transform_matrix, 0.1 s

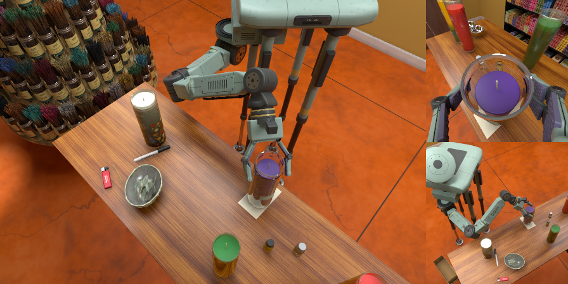R 156 672 171, -9 78 -62, 99 11 0, 94. Camera 298 1026 840, 1 -57 -82, -100 0 -1
matrix: -0.064 0.994 -0.087 0.156 0.619 0.108 0.778 0.672 0.782 -0.004 -0.623 0.171; gripper: 0.094

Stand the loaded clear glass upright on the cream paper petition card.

matrix: -0.064 0.994 -0.087 0.157 0.620 0.108 0.777 0.665 0.782 -0.004 -0.623 0.176
